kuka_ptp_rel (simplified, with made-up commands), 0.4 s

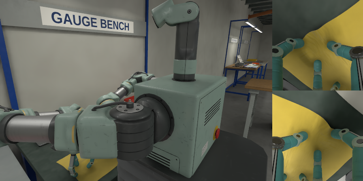R joints 89 13 -105 112 -124 92 74, 388 -4 876, 0 -1 -100, -100 3 0, 50, tips 0 -30 146, 33 19 148, -26 15 147. L joints 90 39 -107 125 -127 91 59, 387 158 876, 0 1 -100, 100 -3 0, 51, tips 0 30 147, 33 -19 148, -28 -16 147. Torso joints 374. Base. Camera -167 452 1372, 62 -74 -26, -77 -64 0

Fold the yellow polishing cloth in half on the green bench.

R: PTP_REL {A1 0.03, A2 0.00, A3 0.01, A4 0.20, A5 -0.08, A6 0.04, A7 0.18}
R: GRIP(38.5)
R: SET_thumb({thumb_x 0.0, thumb_y 4.8, thumb_z -1.6})
R: SET_index({index_x -6.5, index_y -4.3, index_z -2.3})
R: SET_middle({middle_x 6.6, middle_y -4.7, middle_z -2.3})
L: PTP_REL {A1 -0.05, A2 0.06, A3 -0.05, A4 0.34, A5 -0.23, A6 0.03, A7 0.31}
L: GRIP(0.0)
L: SET_thumb({thumb_x 0.0, thumb_y -22.7, thumb_z -10.0})
L: SET_index({index_x -30.0, index_y 17.3, index_z -12.9})
L: SET_middle({middle_x 25.4, middle_y 14.5, middle_z -14.3})
